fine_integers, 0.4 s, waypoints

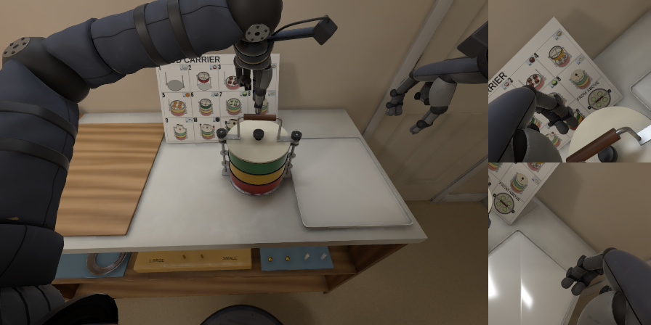R 525 -232 1143, -1 0 -100, 94 35 0, 44, tips 15 17 124, 24 77 125, 6 77 125, -10 40 66, -21 39 60. L 547 70 1128, 0 0 -100, -99 -14 0, 40, tips 15 -19 124, 24 -74 126, 7 -75 126, -10 -40 66, -21 -39 60. Base. Head 12 48. Camera 128 15 1384, 66 14 -74, 21 -98 0
52484,-23162,114254,-17934,-25720,15,4411,1491,1742,12431,2392,7653,12507,626,7652,12536,-970,4023,6581,-2131,3880,5955,54711,6974,112828,23686,-20636,-94,4009,1515,-1940,12415,2360,-7445,12583,656,-7454,12582,-957,-4010,6581,-2137,-3910,6006,0,0,0,2098,8364

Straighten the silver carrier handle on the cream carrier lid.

52468,-23039,114310,-17934,-25727,17,4384,1512,1724,12429,2321,7662,12502,623,7658,12532,-973,3994,6599,-2108,3879,5961,54764,6412,112832,23759,-20569,-54,4000,1526,-1903,12404,2356,-7440,12586,654,-7466,12586,-961,-3998,6526,-2119,-3904,6028,1,0,-1,2096,8364
